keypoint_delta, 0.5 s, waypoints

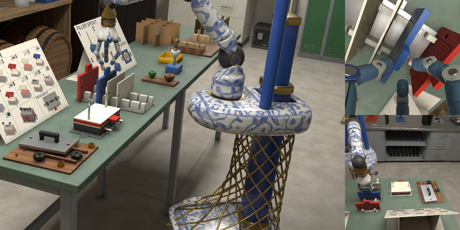R -225 606 2025, 0 100 0, -95 0 32, 31, tips 0 -24 147, 20 12 147, -20 12 147. Base. Camera 1635, 3 38 93, 100 -8 0

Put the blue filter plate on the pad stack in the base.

R499516500505500498497500501t500500500i500500500m501500500 B500500500
